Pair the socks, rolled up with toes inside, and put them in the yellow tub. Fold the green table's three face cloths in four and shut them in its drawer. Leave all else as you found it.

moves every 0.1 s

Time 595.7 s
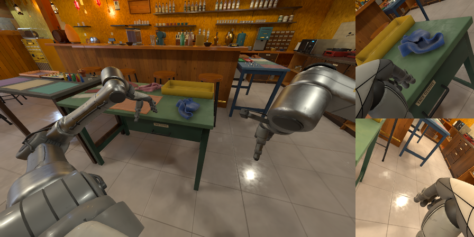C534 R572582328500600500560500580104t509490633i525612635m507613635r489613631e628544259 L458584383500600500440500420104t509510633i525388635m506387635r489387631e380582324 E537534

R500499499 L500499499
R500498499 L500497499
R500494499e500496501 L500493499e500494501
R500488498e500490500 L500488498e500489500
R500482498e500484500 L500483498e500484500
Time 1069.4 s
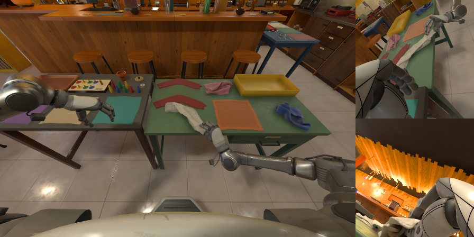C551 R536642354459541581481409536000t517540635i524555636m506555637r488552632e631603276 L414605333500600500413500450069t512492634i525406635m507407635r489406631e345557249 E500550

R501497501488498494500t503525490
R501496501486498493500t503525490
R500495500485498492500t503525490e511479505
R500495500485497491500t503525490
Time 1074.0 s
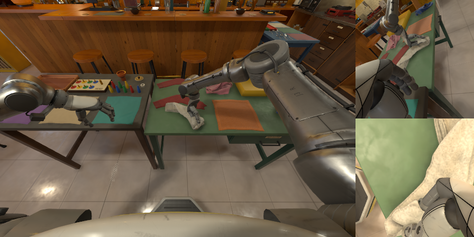C551 R530644365542556428472583548000t517540635i524554636m506554636r488552632e566543336 L414605333500600500413500450069t512492634i525406635m507407635r489406631e345557248 E500550

R496499506498500499500t503525490
R497500506498500499500t503525490
R497501505498500498500t503525490
R497502504497499498500t503525490
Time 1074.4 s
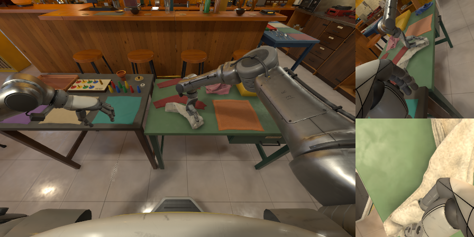C551 R528645368543553426474585546000t517540635i524554636m506554636r488552632e562547337 L414605333500600500413500450069t512492634i525406635m507407635r489406631e345557248 E500550

R498501504t503525490
R499501503t503525490
R500500501499500500500t503525490
R500500499t503525490
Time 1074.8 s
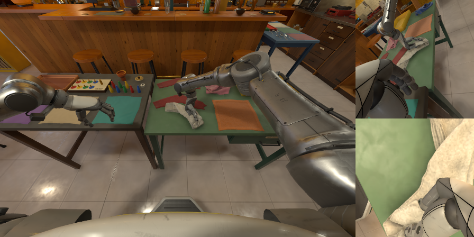C551 R527645369543550425474586543000t517540635i524554636m506554636r488552632e559551337 L414605333500600500413500450069t512492634i525406635m507407635r489406631e345557248 E500550

Rt503525490
Rt503525490
R501499499t503525490
Rt503525490
Rt503523492i498488495m500493496r500501500
R501498498t502515495i500494497m500496497r500502500
R502496498500500499500t501505499i501502500m500503499r500507500
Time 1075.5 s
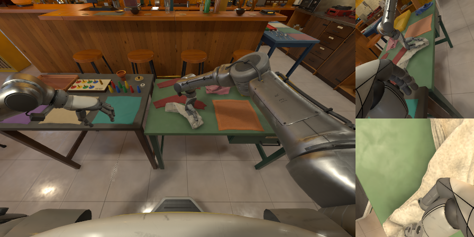C551 R527645369544550425474586543000t517540635i525555636m507555636r488553632e558551337 L414605333500600500413500450069t512492634i525406635m507407635r489406631e345557248 E500550

R502496498t500500499i501507500m499505499r500505499
R501496498t500502499i499504499r500506500
R501496498t500498499i499506499m500506499r500507500
Rt499493500i500507500m500508500r500509500
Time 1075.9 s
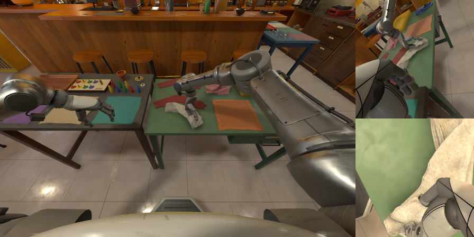C551 R527643369544550425475587543006t517540634i524562635m506562635r488562631e559550337 L414605333500600500413500450069t512492634i525406635m507407635r489406631e345557248 E500550

Rm500506500
Rt499496500i500503500
hold
hold
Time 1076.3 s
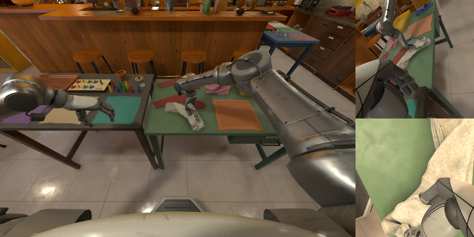C551 R527644369544550425475587543016t516535634i525567635m506567635r488567631e559550337 L414605333500600500413500450069t512492634i525406635m507407635r489406631e345557248 E500550

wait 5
R501500499t500501500m500499500r500499500
R501501499t501504500i500496500m500496500r500496500
R501502499500501500500m500495500r500495500
R501502499t501504500i500496500m500495500r500495500
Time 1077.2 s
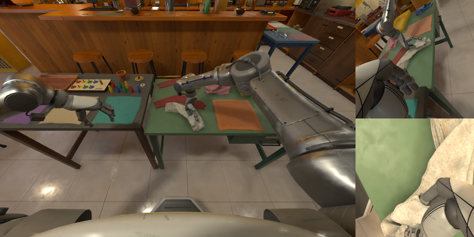C551 R527644369543550425475587543008t517538634i525563635m506563635r488563631e559550337 L414605333500600500413500450069t512492634i525406635m507407635r489406631e345557248 E500550

R501502500t500503500i500496500m500495500r500495500
R501501500t500503500i500496500m500495500r500495500
Rt500503500i500496500m500495500r500495500
Rt501503500i500495500m500495500r500495500
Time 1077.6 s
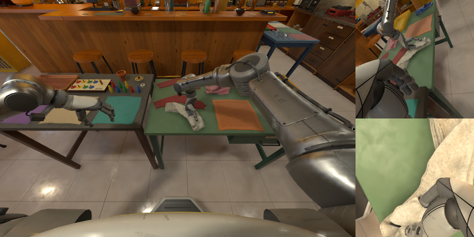C551 R527645369543550425475587543000t517542634i525559635m506557636r488557631e558551337 L414605333500600500413500450069t512492634i525406635m507407635r489406631e345557248 E500550

Rt501503500i500495500m500495500r500495500
Rt501504500i500495500m500495500r500495500
Rt501505500i500494499r500497500
Rt501507500
